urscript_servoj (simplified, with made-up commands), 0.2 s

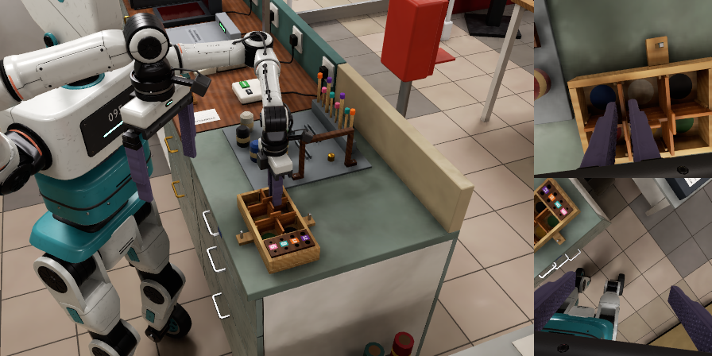R joints 152 25 -123 82 -37 100 -135, 411 -158 422, 0 0 -100, 0 -100 0, 128. L joints 89 49 -96 107 87 -83 -74, 445 218 63, 1 0 -100, 73 -68 0, 16. Torso joints 399. Base. Camera 905 -733 1024, -35 68 -64, 89 45 -1
right: servoj([2.6564, 0.4348, -2.1465, 1.4310, -0.6465, 1.7403, -2.3587])
right: rq_move(0)
left: servoj([1.5483, 0.8477, -1.6788, 1.8655, 1.5113, -1.4536, -1.3002])
left: rq_move(223)
set_torso([0.399])
set_base([0.000, 0.000, 0.0000])

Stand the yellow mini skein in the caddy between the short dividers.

left: servoj([1.6047, 0.8615, -1.6510, 1.8783, 1.5673, -1.5108, -1.3062])
set_base([0.000, 0.000, -0.0002])
